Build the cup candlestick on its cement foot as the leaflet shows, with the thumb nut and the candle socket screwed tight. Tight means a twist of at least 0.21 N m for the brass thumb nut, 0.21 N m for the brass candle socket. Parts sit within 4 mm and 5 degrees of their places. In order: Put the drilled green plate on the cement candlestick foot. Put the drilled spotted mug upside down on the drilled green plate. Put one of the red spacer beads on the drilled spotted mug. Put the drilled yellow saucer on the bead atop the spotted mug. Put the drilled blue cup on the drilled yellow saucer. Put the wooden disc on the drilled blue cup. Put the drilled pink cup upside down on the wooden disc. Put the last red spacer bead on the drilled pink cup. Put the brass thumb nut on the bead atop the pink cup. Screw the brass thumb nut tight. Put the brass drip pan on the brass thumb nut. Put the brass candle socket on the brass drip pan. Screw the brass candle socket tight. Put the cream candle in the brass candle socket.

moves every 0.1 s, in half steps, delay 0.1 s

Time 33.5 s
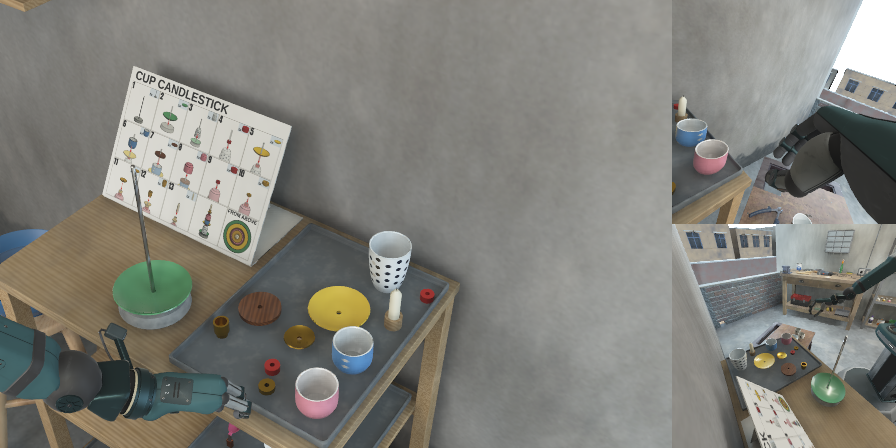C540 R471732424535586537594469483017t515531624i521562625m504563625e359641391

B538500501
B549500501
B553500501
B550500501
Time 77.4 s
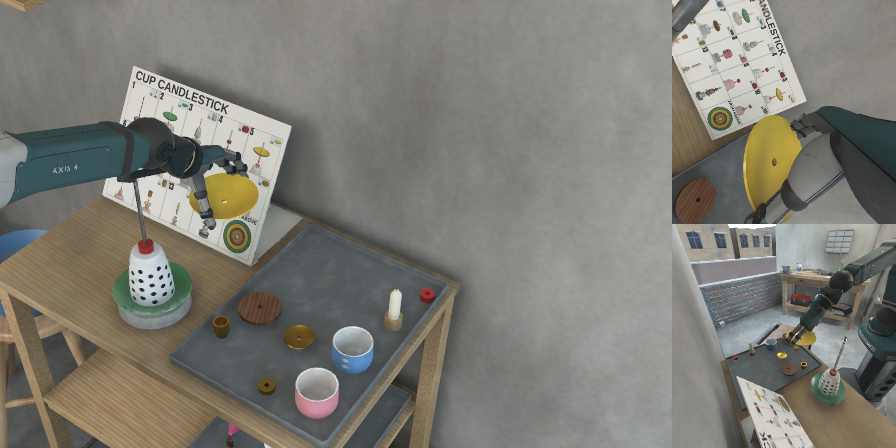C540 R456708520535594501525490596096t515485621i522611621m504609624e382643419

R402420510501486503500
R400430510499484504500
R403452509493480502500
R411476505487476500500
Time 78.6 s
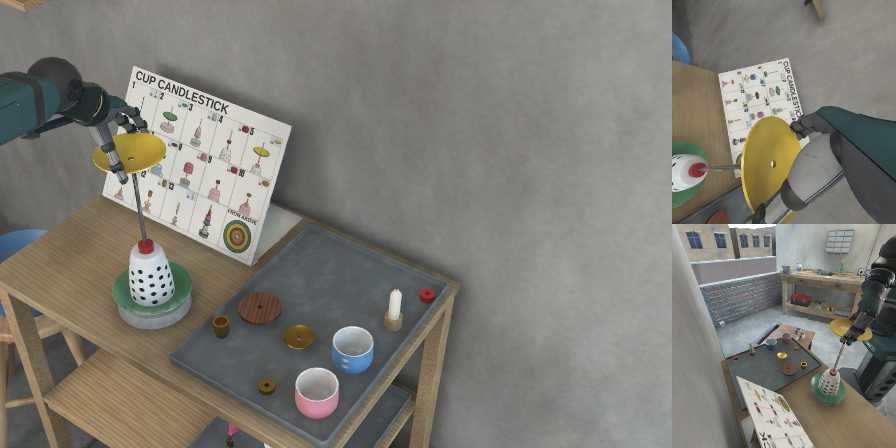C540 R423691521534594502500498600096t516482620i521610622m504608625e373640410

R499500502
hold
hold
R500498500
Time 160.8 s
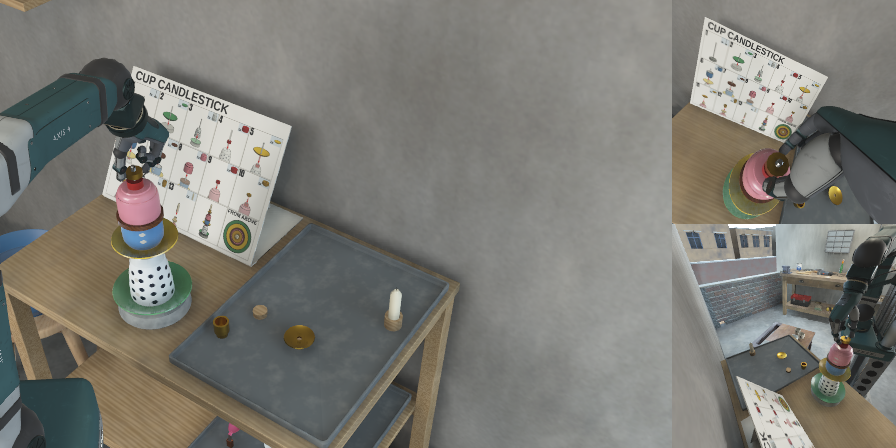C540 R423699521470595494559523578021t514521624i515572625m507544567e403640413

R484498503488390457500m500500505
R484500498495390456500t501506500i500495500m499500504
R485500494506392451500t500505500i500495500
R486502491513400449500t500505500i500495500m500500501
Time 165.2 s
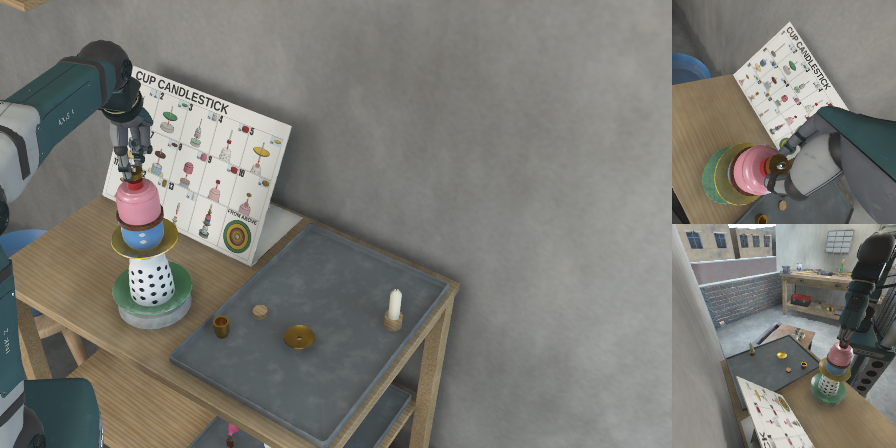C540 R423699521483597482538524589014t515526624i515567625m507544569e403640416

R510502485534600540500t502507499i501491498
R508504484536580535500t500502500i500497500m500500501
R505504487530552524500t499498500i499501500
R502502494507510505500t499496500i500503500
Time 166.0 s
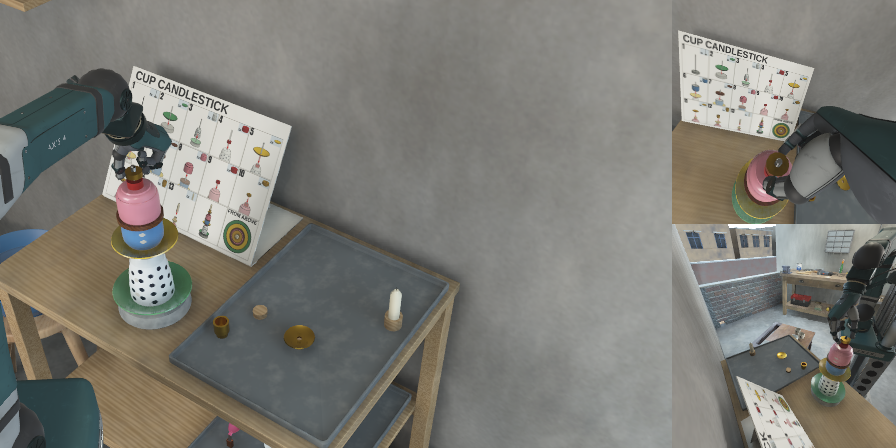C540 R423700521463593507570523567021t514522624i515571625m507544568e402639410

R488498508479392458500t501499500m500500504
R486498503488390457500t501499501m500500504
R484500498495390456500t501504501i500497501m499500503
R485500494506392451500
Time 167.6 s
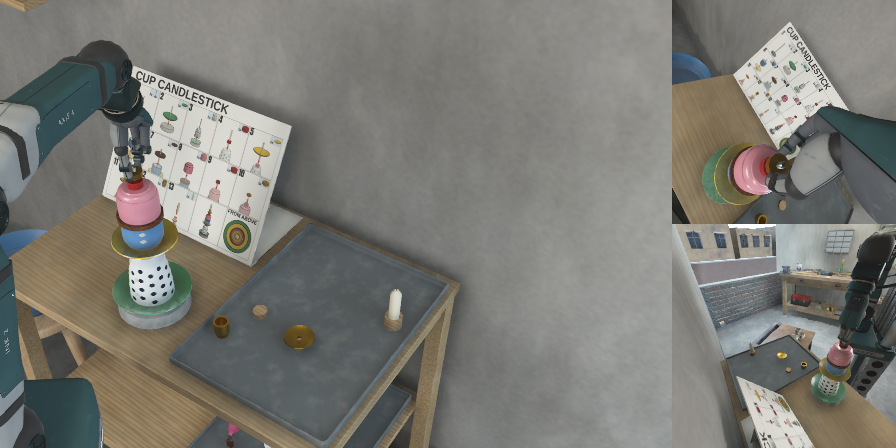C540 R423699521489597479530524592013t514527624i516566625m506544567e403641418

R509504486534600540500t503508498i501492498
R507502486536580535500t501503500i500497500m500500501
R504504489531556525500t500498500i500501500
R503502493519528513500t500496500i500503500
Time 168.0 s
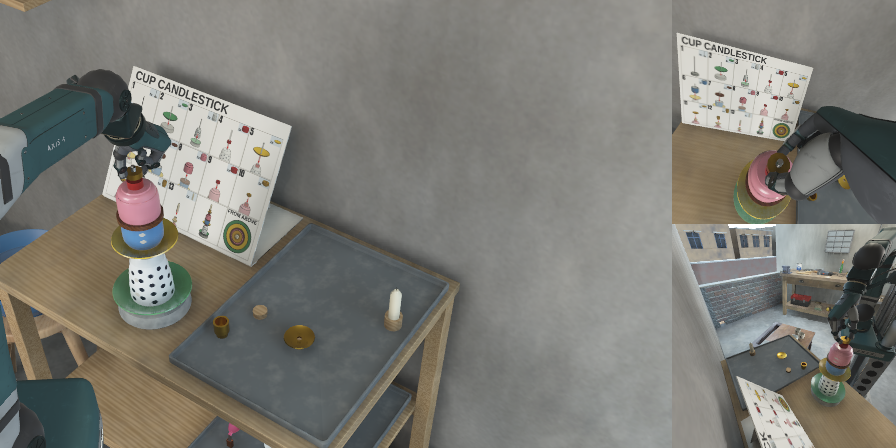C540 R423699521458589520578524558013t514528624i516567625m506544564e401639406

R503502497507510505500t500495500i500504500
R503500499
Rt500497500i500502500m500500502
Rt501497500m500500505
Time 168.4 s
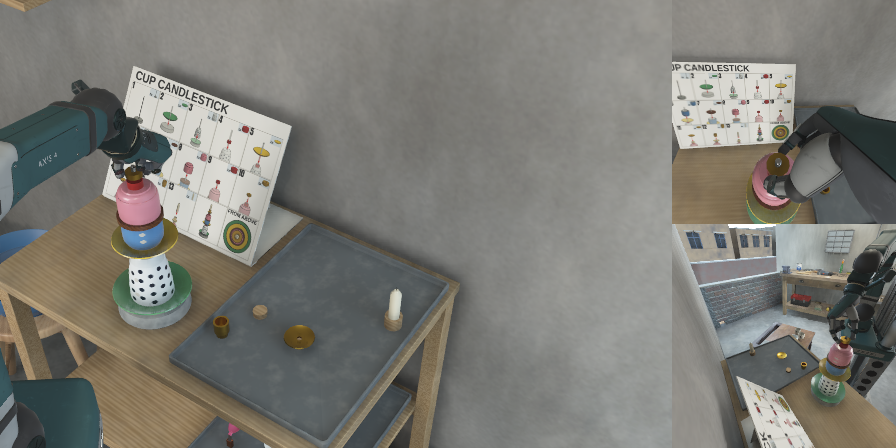C540 R423700521456584532584525549019t514523624i516571625m506544566e400639402

Ri500501500m500500506
R499500502493490495500m500500505
R500498506481472487500m500500502
R498498510470446476500m500500502
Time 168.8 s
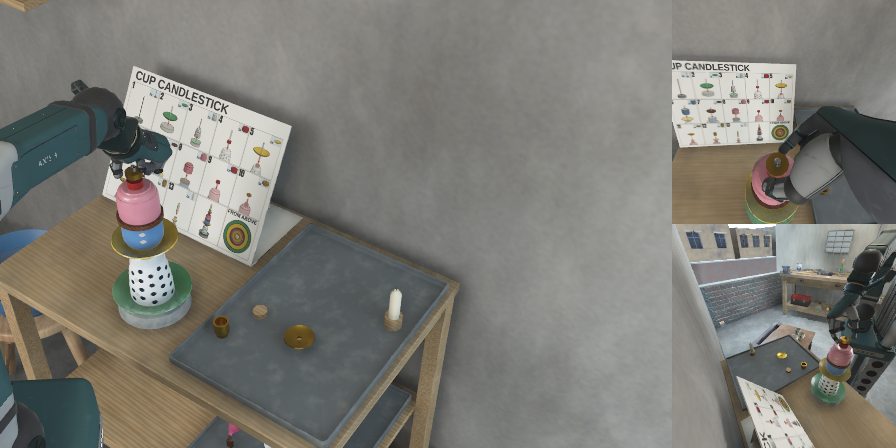C540 R423700520457585530583524551022t515521624i516573625m506544572e400639403

R495498513464420465500
R491498512466402460500
R488498510473394458500
R485498505482390457500
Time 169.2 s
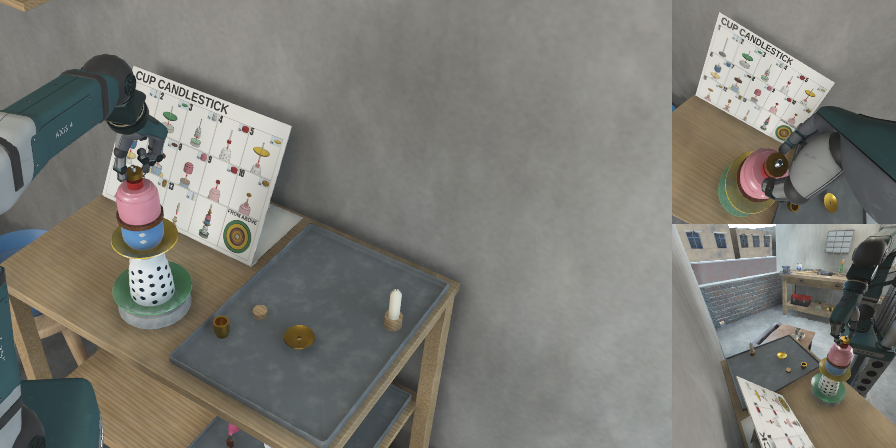C540 R423700521474596489552523582023t515521624i516573626m506543574e403640415

R485500501491390456500
R484502496500392453500t500504501i499495500
R485502494510394450500
R486502491516408452500t501504500i500495500
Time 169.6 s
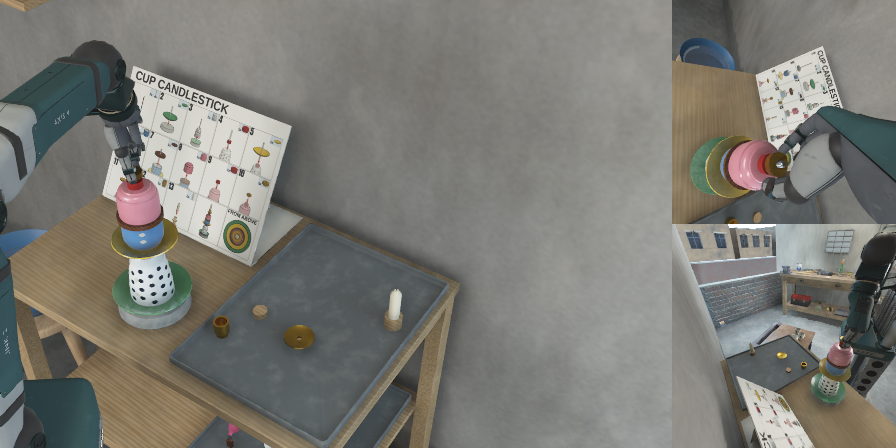C540 R423700521522595480484524596022t515521624i515572626m506544574e403640417

R491502490517432459500t500505500i500495500
Rt501504499i501495499
R499498502495510507500t501507498i501491498m500500498
R505498508486550531500t501510497i502487496m500500497
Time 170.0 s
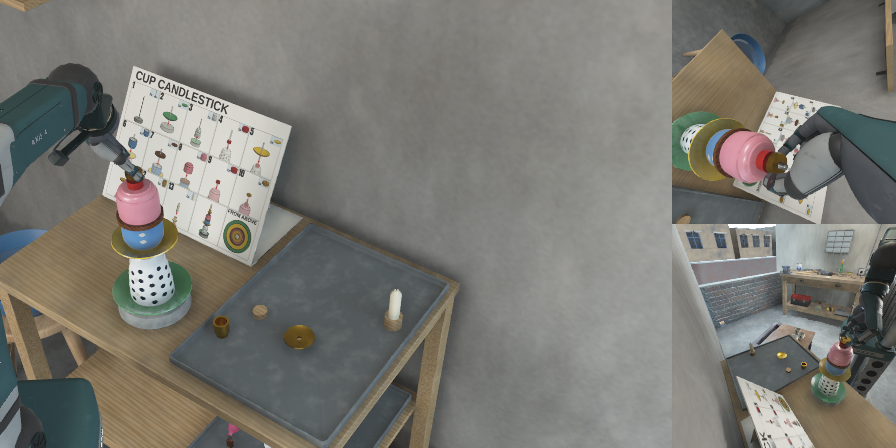C540 R422700521551586508446524581014t515526624i515568626m506544574e400639408

R509496510483582545500m500500497
R512496507487600551500t501512497i501489497m500500497
R514498503494608549500m500500497
R513498499505608544500m500500497
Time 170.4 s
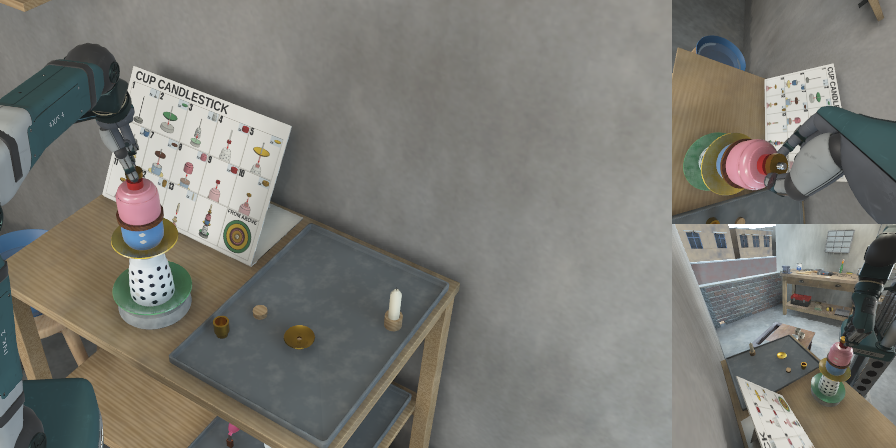C540 R422700521520596479487524596013t514527624i515566625m506544570e403640418

R513498494512608543500m500500497
R512500490521608542500
R511500487531606542500t503511498m500500497
R507502486537592537500t502506499i501494499m500500499
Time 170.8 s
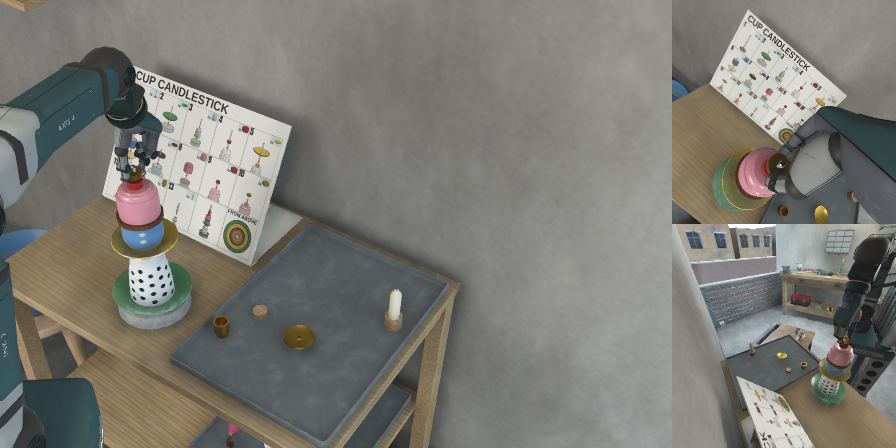C540 R423700521473596490553524581013t514527624i515566625m506544567e403640415

R505502487536568530500t500499500i500499500m500500501
R503502493519532513500t500497500i500502500
R502500501493490495500t500495500i500504500
R499500508472452477500m500500501
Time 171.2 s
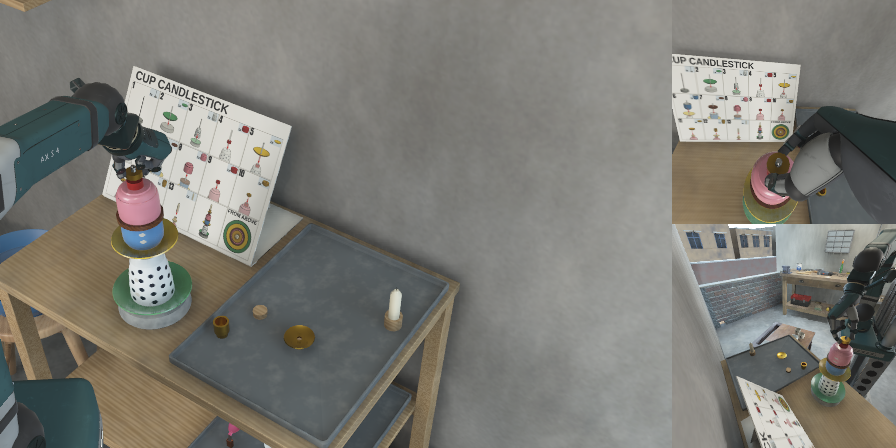C540 R423700520457586526581524553016t514526624i515569626m506544567e400639405

R496498511464420465500
R491498512466400460500t501498500i500502500m500500503
R488498510473394458500t501498500m500500505
R487500506484392458500m500500505
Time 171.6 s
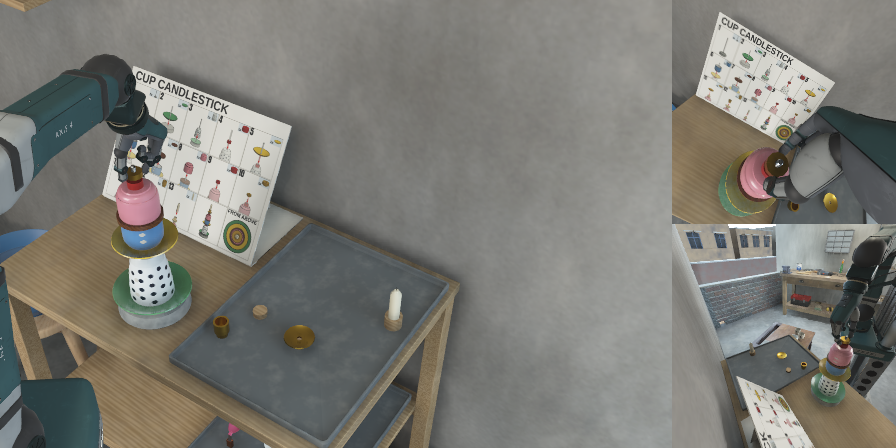C540 R423700521474596489552523582020t514522624i515572625m506544568e403640415

R487500501493390457500
R484500496500392453500t501504501i500494500m500500503
R484500492508394450500
R486502491514408452500t500505500i500494500
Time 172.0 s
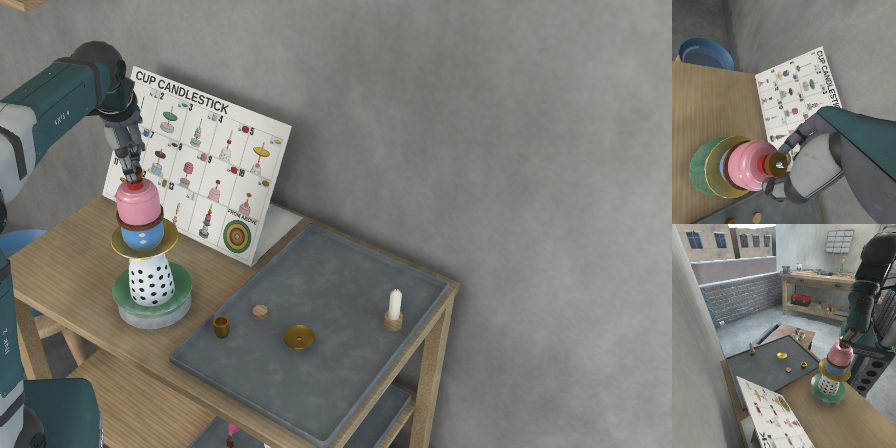C540 R423700521522596480485523596021t515522624i515572626m506543573e403640417

R490502492517432459500t500501500i500498500
Rt500504499i501494499m500500499
R500498500497510507500t501508498i502491498m500500497
R506498507486550531500t501510498i502489497
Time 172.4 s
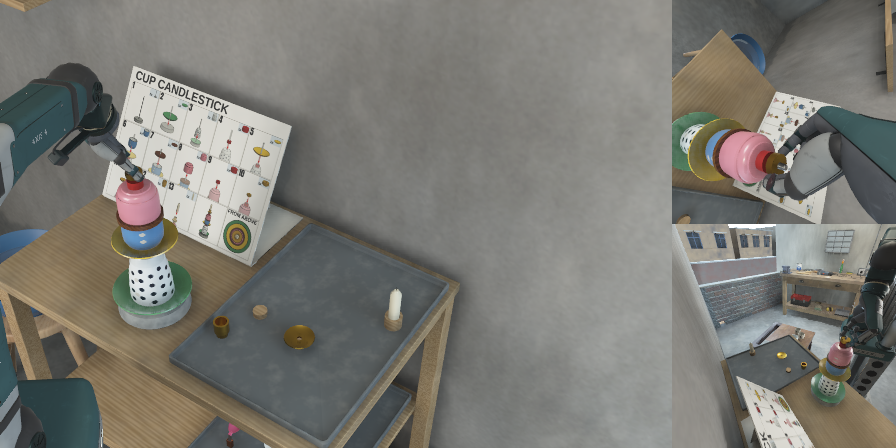C540 R422700521551586508446524581015t515525624i515568626m506543574e401639408

R509498510483580547500t501510498i501488497m500500497
R512498507487598551500t501511498i501488497m500500497
R514498503494606549500t502512497m500500497
R515498499504610546500m500500497
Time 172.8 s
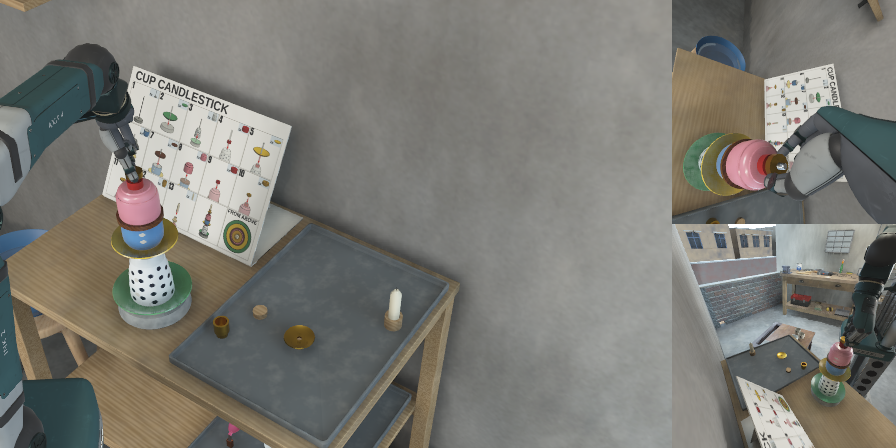C540 R422700521514596477495523597013t514526624i515566625m507543570e403641419

R515500495512610543500m500500497
R512500490521608542500
R509502486531606542500m500500497
R507502486537592537500t502506499i501494499m500500499
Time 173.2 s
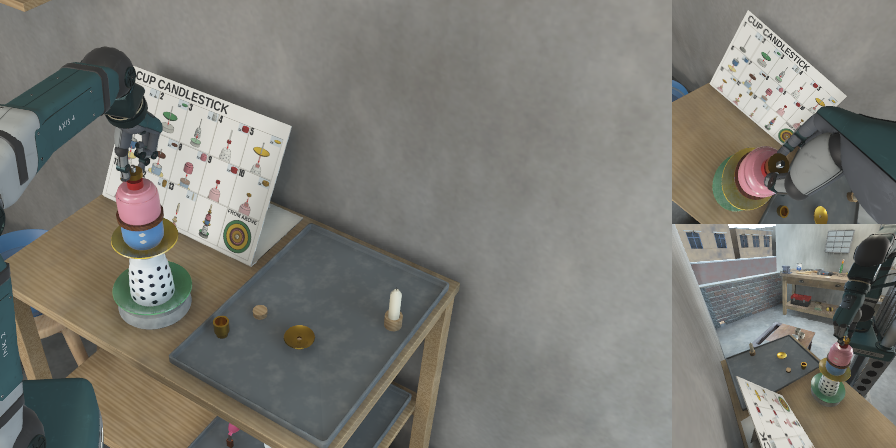C540 R423700521473596490553524581013t514527624i515566625m507543567e403640415

R505502487534568530500t501500500i500499500m500500501
R503502493t500497500i500502500m500500502
R502500501493490495500t500495500i500504500
R499500508474450478500t500494500i500505499m500500503
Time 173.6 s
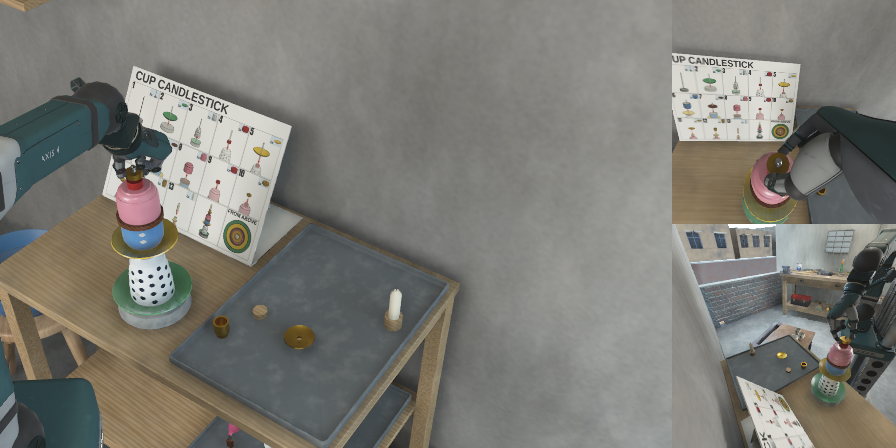C540 R423699520457586528582525552015t514526624i515569626m507543567e400639403

R495498513464420465500t501496500m500500504
R491498512466402460500i500502500m500500505
R488498508473394458500m500500504
R487500506484390458500
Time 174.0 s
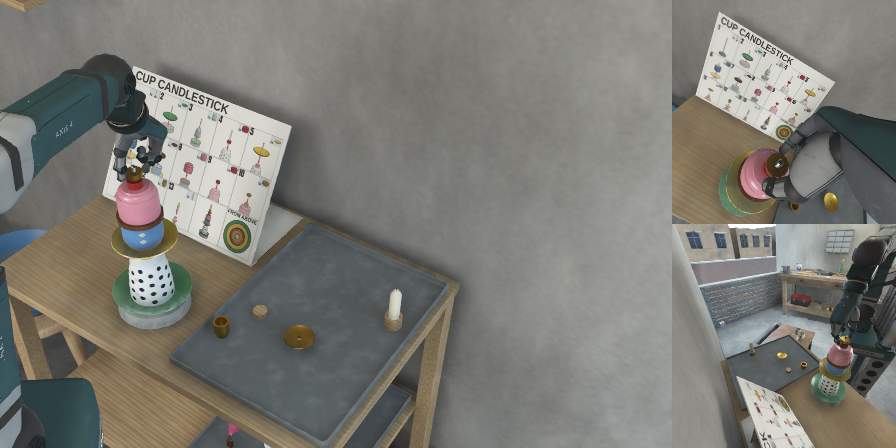C540 R423700521474596489552523582022t515521624i515573625m507543571e403640415

R484500503493390457500m500500502
R484500496500392453500t500505500i500495500
R486502493508394450500
R486502491514408452500i500495500
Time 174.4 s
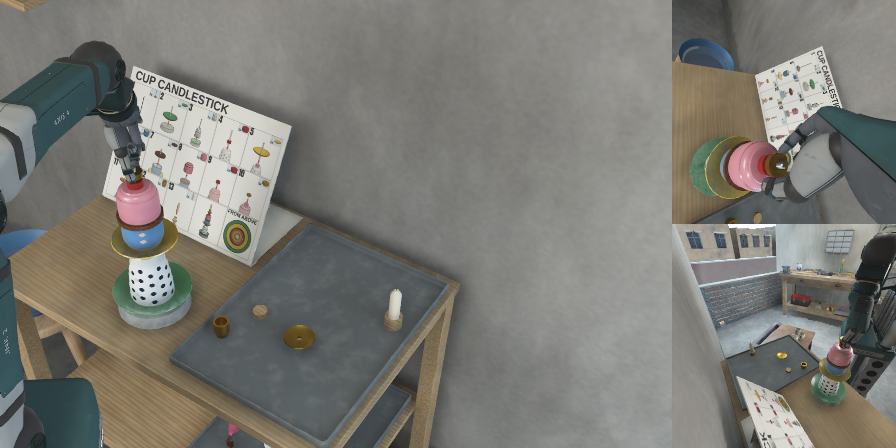C540 R423700521522596480485523596021t515522624i515572626m507543574e403640417

R490502492517430459500t500503500i500495500
R494502493515458471500t500499500i500498499
R497500497509482488500t500504499i500494498m500500499
Rt501508498i501490497m500500497
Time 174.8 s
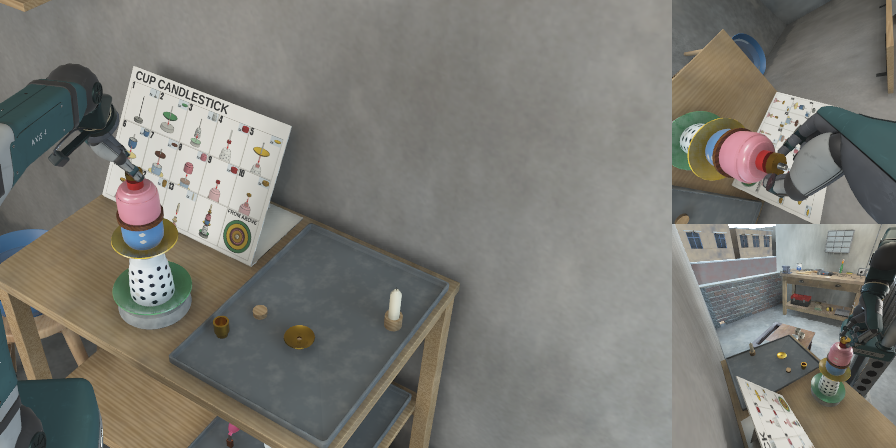C540 R422700521552585510445524580016t515525624i515569626m507543574e400639407

Rt501511498i502489498
Rm500500497
R502500501495510507500t501511498i501490498m500500497
R503498503489528519500i501489497m500500497
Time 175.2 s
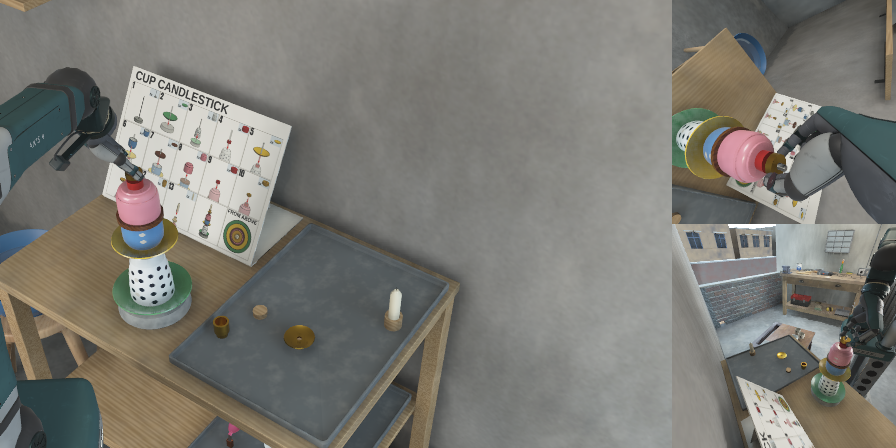C540 R422700521553584512444524579013t515526624i516566625m507543571e400639407

R506498507483554534500i501488497m500500497
R512498509483582547500
R512498507487600551500t502511497m500500497
R514500503495606547500
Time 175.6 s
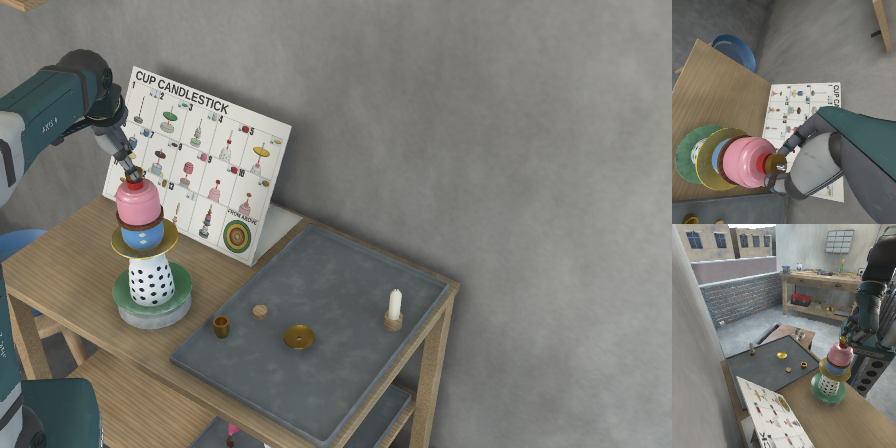C540 R422700521532594486471523593013t514526624i515566625m507543568e402640415

R515500499505608544500m500500497
R513500494512610543500
R512500490521610542500
R509502486531606542500m500501499
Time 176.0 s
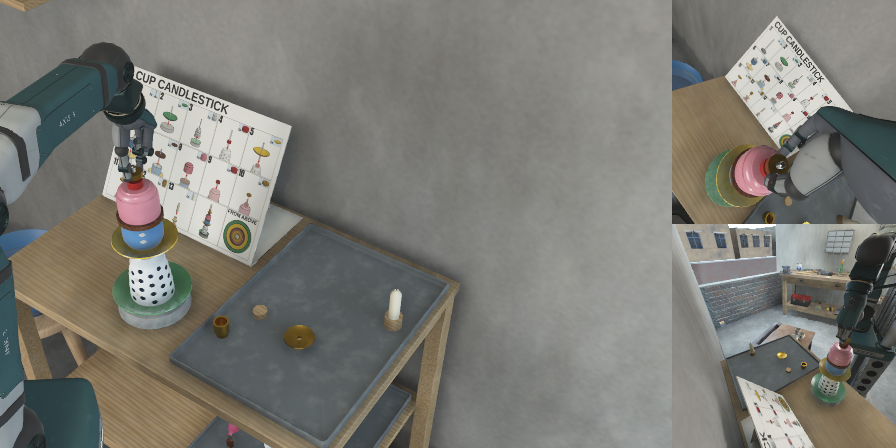C540 R423700521483597482538524589013t514527624i515566625m507543564e403640417

R507502486537590537500t502506499i501494499
R505504487534566530500t500499500i500499500m500500501
Rt500497500i500502500m500499501
R501500498495490496500t500495500i500504500
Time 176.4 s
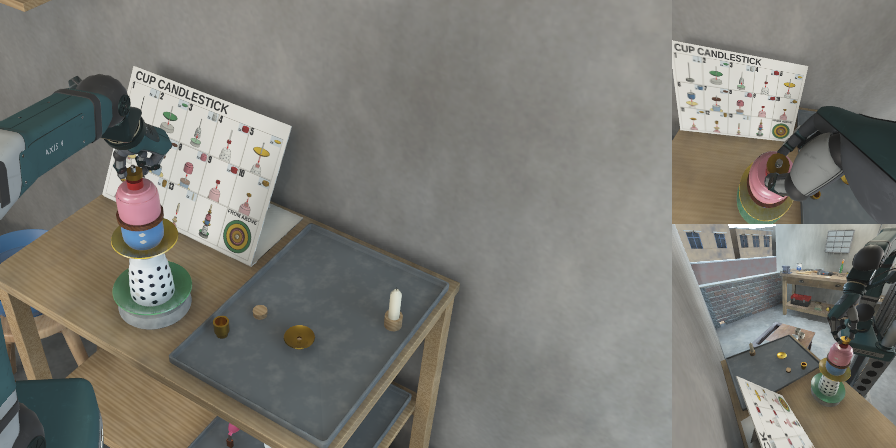C540 R423700521457587524580524555014t514526624i515567626m507544564e400639405

R500500506474452478500t501495500i500505499m500500502
R496498511464420465500i500505499m500500506
R493498514466402460500i500503500
R488498510475394459500m499500506
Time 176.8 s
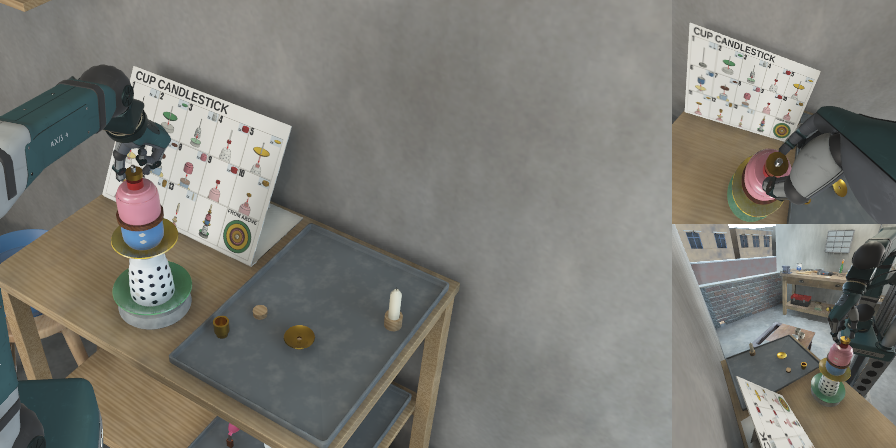C540 R423700521466594500565523572021t514521624i515573625m507543567e402639411

R485498505484390458500m499500504
R485500501491390456500i500499500m500500503
R484500496500392453500t501504501i500495500m500500502
R486502493510394450500
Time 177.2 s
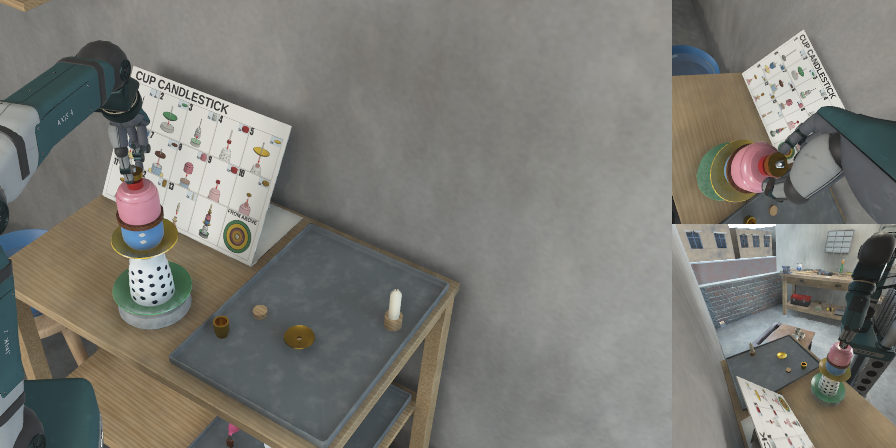C540 R423700521509597476502524597023t515521624i515574625m506543573e403641419

R486502491514408450500t500504500i500495500
R490502492517430459500t500505500i500495500
R495500496510468480500t500503499i500497499
R500498500495510507500t501506498i501494498m500501498
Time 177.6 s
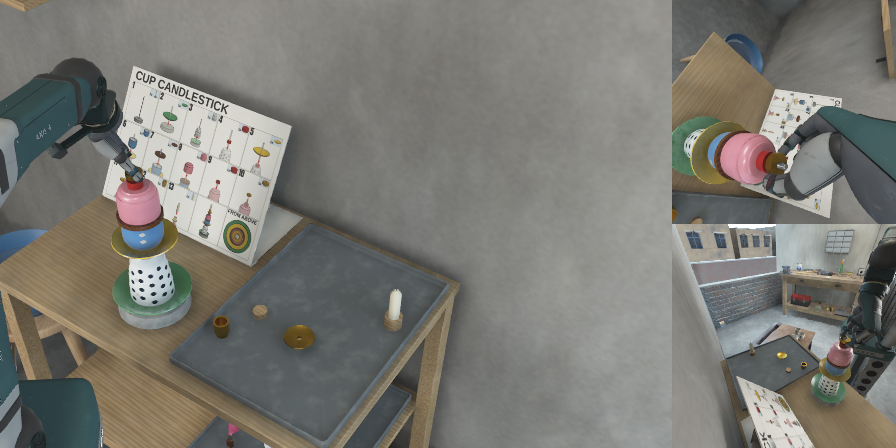C540 R422700521549587505449524582016t515525625i515569626m506543574e401639409

R505498508486550531500t501510497i502490497m500500497
R509498510483582545500t501510498i502489498m500500497
R512498507487600551500i501491498m500500497
R513500505494606549500t501511498m500500497
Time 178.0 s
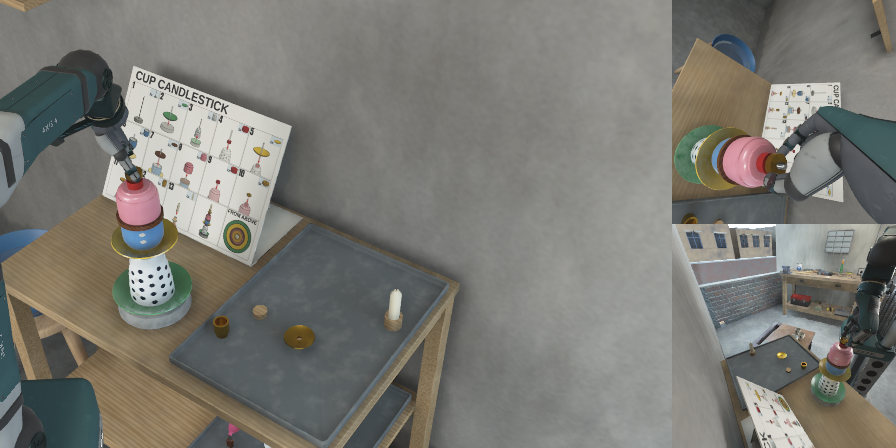C540 R422700521532594487471523593014t515526624i516567625m506543571e402640415

R515500499504610546500t502511498i500491498m500500497
R515500495512610543500m500500497
R512502492521608542500
R511502487531606542500m500500497
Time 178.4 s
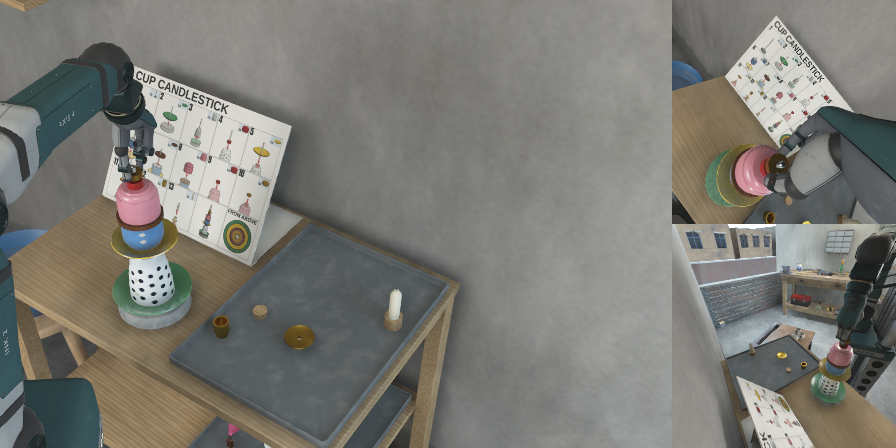C540 R423700521483597481538524589013t514527624i516567625m506543568e403640417

R507502486537590537500t501505499i500495499m500500499
R505504487534566530500t499500500i501500500m500500501
Rt499497500i500502500
R502502501493490495500t500495500i500503500
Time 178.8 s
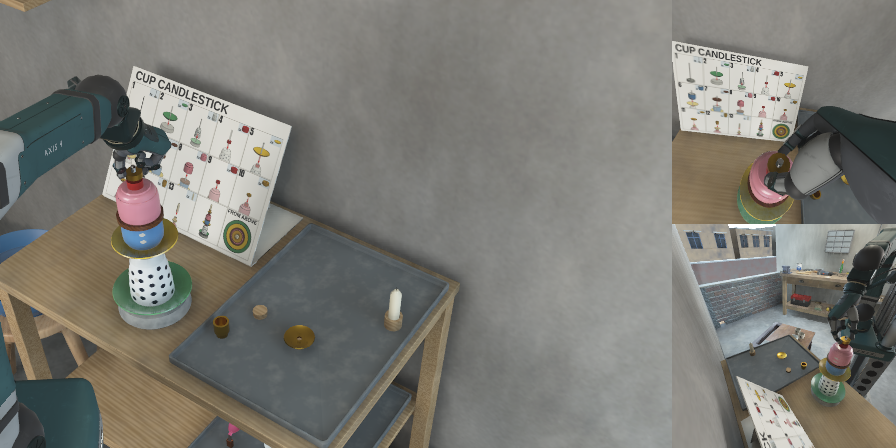C540 R423700520457586527581524553015t514527624i516569625m506543566e400639403

R501500509474452478500t500495500i500503500
R497498514464420465500
R491496512466402460500t500497500i500501500m500500503
R488498508473394458500t501498500m500500505
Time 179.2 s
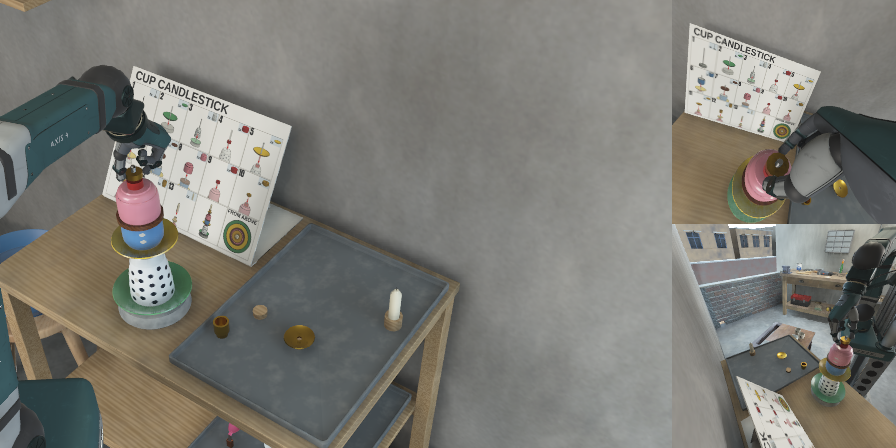C540 R423700521466594501565523573021t514522624i516572625m506544567e402639412

R485498505484392458500m500500505
R485500501491390456500i500501500m500500504
R484500496500390453500t500505500i499495500m500500503
R486502493508394450500i500495500
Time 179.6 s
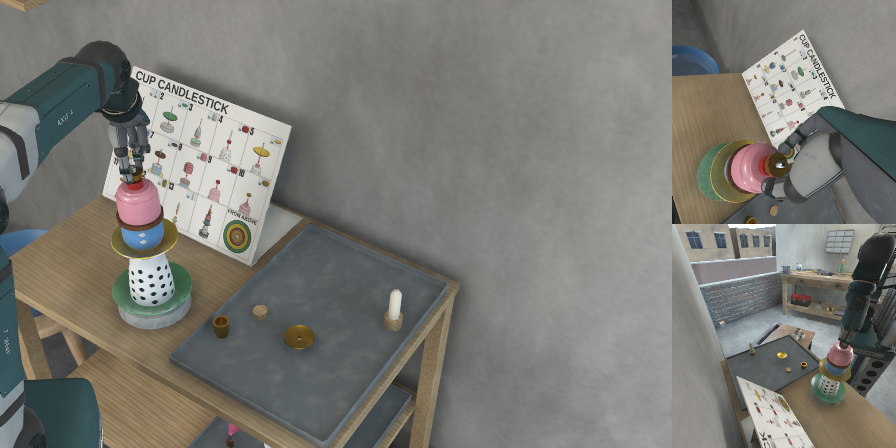C540 R423700521509597476502524597023t515520624i515573625m506543573e403641419

R488502491516410452500t500505500i500495500
R490502492517432459500t500504500i500498500
Rt500501500i500497500
R499500502495510507500t500504499i501493498m500500498
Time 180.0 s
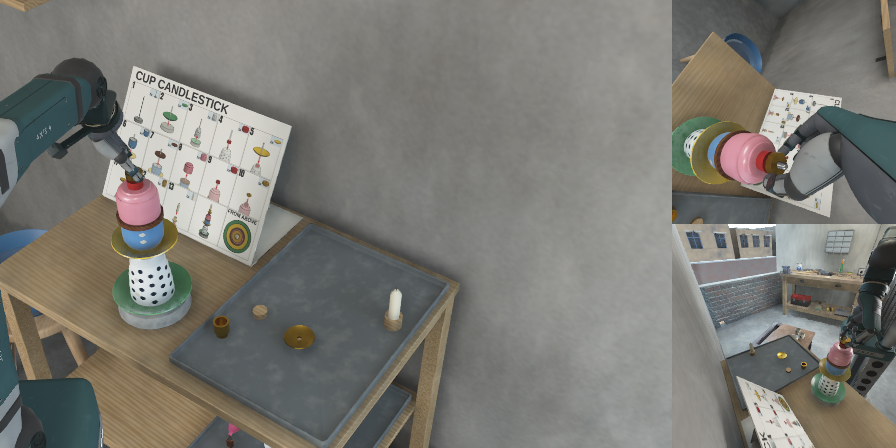C540 R422700521550586507447524581016t515525624i515569626m506543574e401639408

R505498508486550531500t500505499i501492498m500500497
R509498510483580545500t501503499i501494499m500500497
R512498507487600551500t501505499i500495499m500500497
R514498503494608549500t501505499m500500497
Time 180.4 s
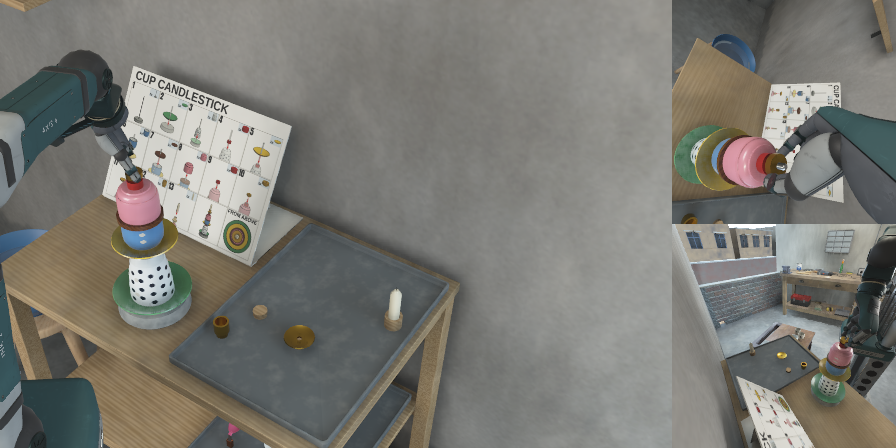C540 R422700521532594487470523593014t515526624i516567625m506543572e402640415

R515498499505608544500t501505499i500495499m500500497
R515500495512608543500t502507499i501494499m500500497
R512500490521608542500t502508499i501493499m500500497
R511502487531606542500t502508498i501491498m500500497
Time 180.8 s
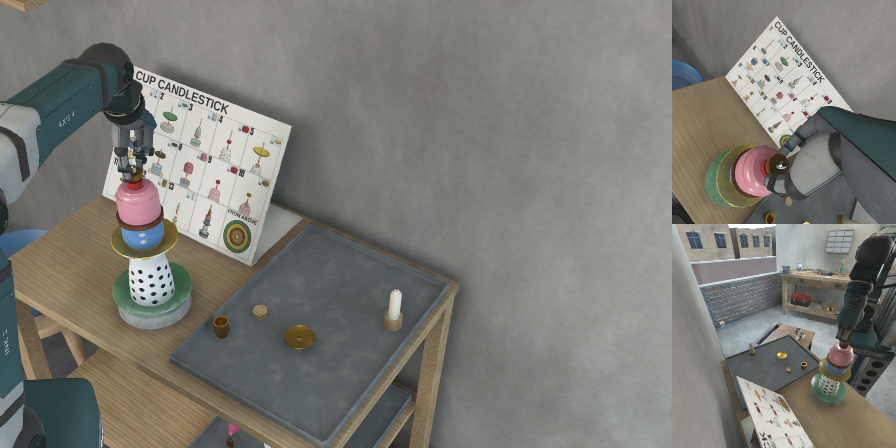C540 R423700521478596485546524586013t514527624i515567625m507543567e403640415

R508502484537592537500t501504499i500496499m500500499
R506504485534568530500t500499500i500500499m500500502
R503504491525542518500t500497500i500502500m500500502
R502502494512518509500t500495500i500504500
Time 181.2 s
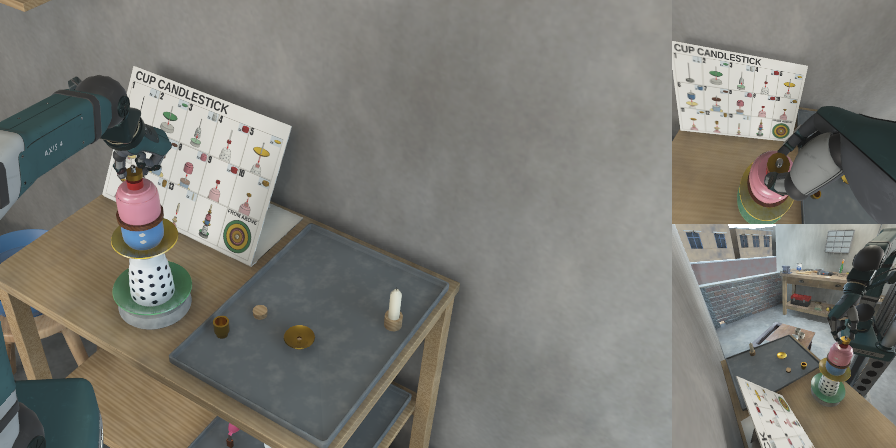C540 R423700521457586528582525552014t515527624i515568625m507543567e400639403

R503500497504504501500t500495500
R503500499t500497500
Rt500498500i500502500m500500503
R499498502493490495500m500500505
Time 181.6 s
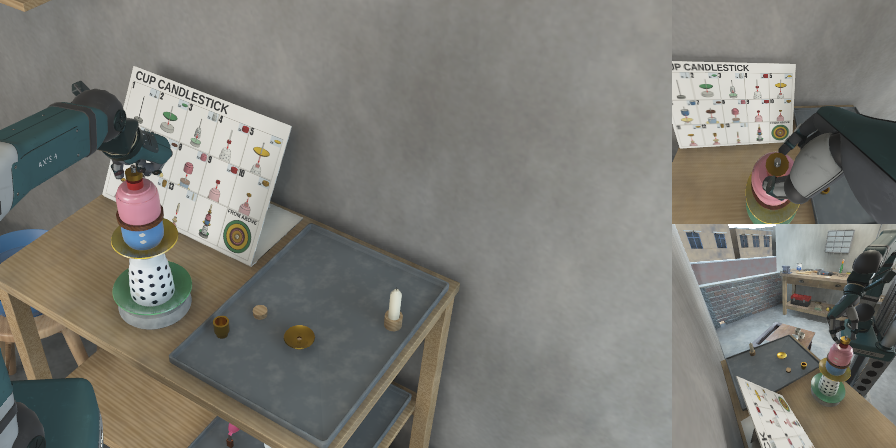C540 R423700520456584532584524549020t514522624i515572625m507543567e400639402

R500498506481472487500t501499500m500500505
R498498510470446476500
R495498513464420465500m500500502
R491498514466402460500
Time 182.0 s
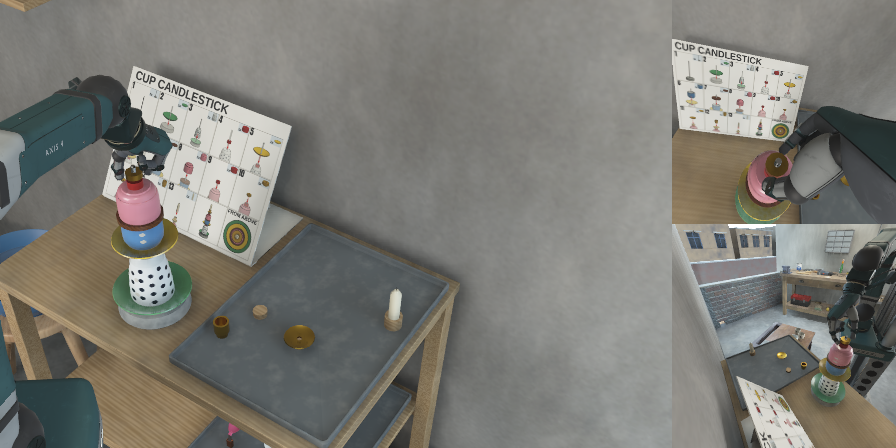C540 R423700521461591513574523563022t515521624i515573625m507543573e401639408

R488500510473394458500
R485500505484392458500
R485500501491390456500
R484500496500392453500t500504500i500495500
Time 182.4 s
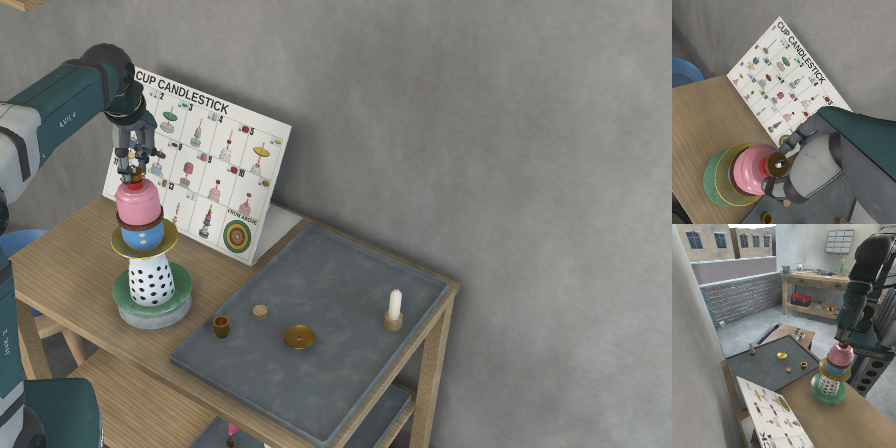C540 R423700521496597477519523595022t515521624i515573625m507543574e403641418

R486502493508394450500
R486500491514410452500i500495500
R490502492517432459500t500503501i500499500
hold
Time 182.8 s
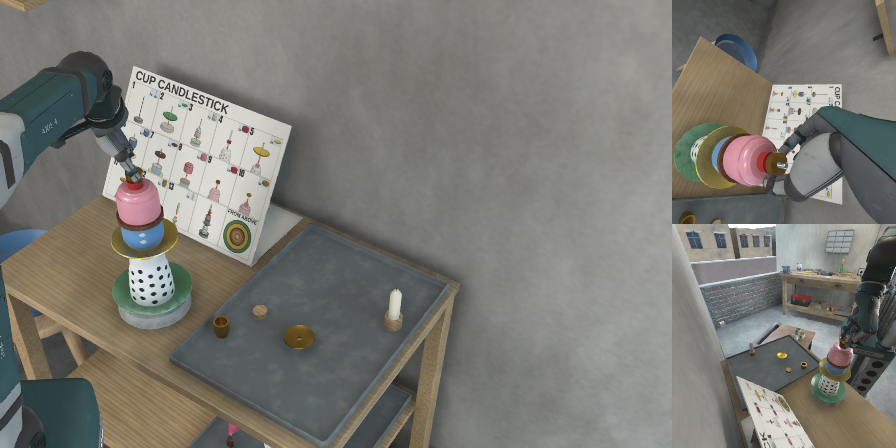C540 R422700521543590497456524587017t515525624i515570626m507543574e401640412

R500498500495510507500t500501500i500499500
R505498508486550531500t500504499i500493499
R509498510483582545500t500508498i501488498m500500497
R512498507487600551500t501512497i502487497
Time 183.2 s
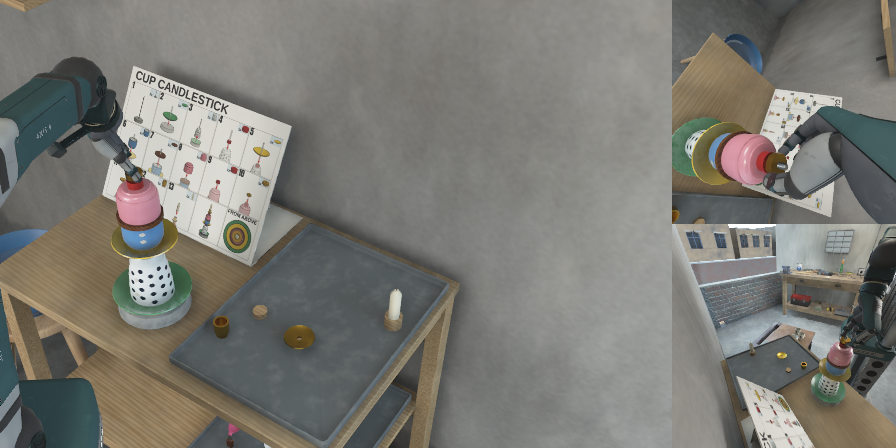C540 R422700521542591496458524587015t515526624i515568626m507543574e401640412

R514498503494606549500m500500497
R513498499505608544500t502513497i501488497m500500497
R513500494512608543500i501488497m500500497
R512500490521608542500t503513497m500500497
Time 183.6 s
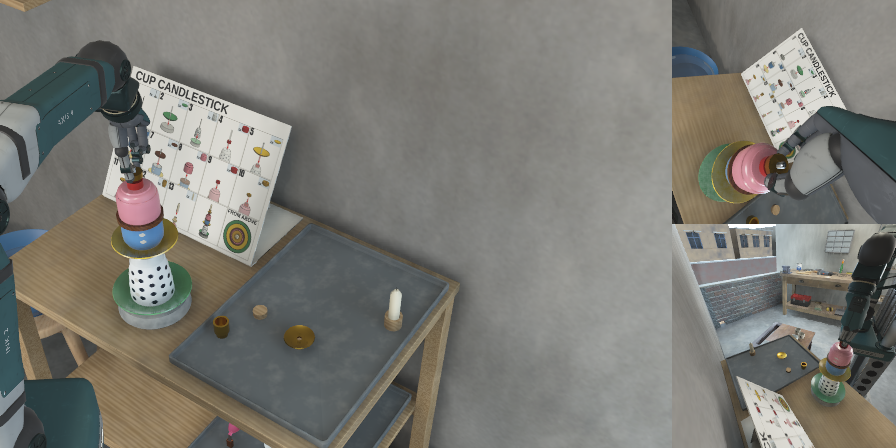C540 R423700521495597477521524595013t514526624i515566625m507543570e403641418

R511502487531606542500t503512497m500500497
R507502486537592537500t502506499i501494499m500500499
R505502487536568530500t499500500i500501500m500500502
R503502493t500498500i500502500m500500502
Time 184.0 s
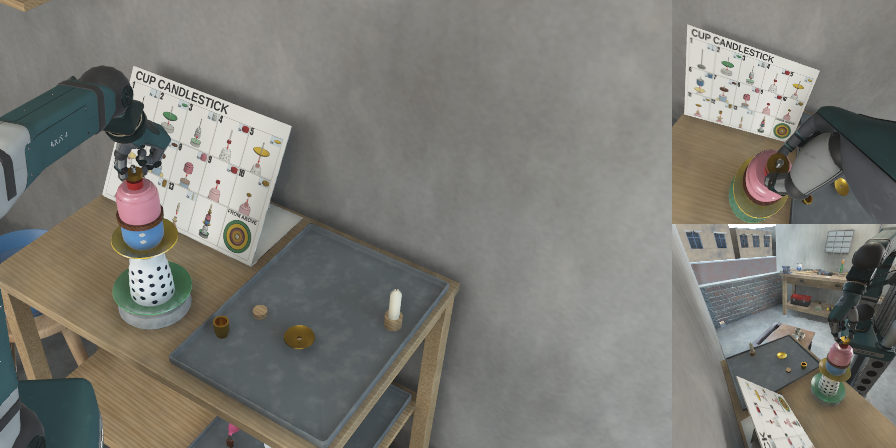C540 R423700521458589520578524558013t514527624i515567626m507543567e400639405

R500500500493490495500t500496500i500504500
R499500508472452479500t501493500i500505500m500500502
R497498514464420465500t501495500i500505499m500500504
R493498512466402460500i500502500m499500504
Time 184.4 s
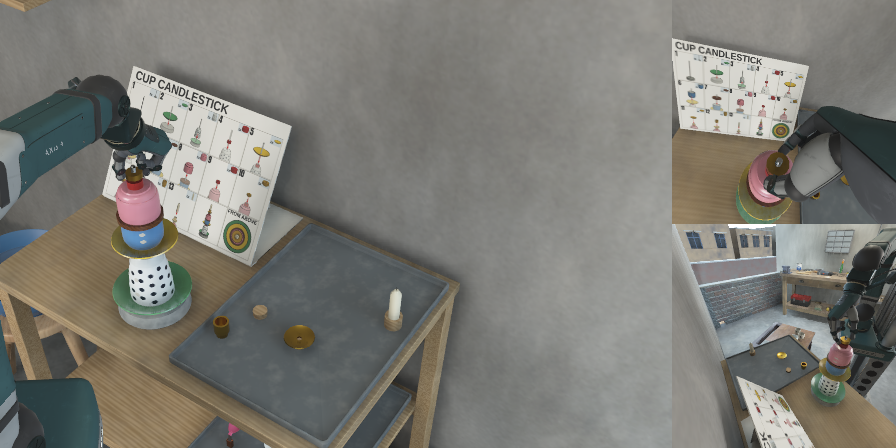C540 R423700521463592507570524567021t514522624i515572626m507543569e402639412

R488498508473394458500m499500503
R485500505484392458500i500499500m500500502
R485500501493390457500
R484500496500392453500t501505500i500494500
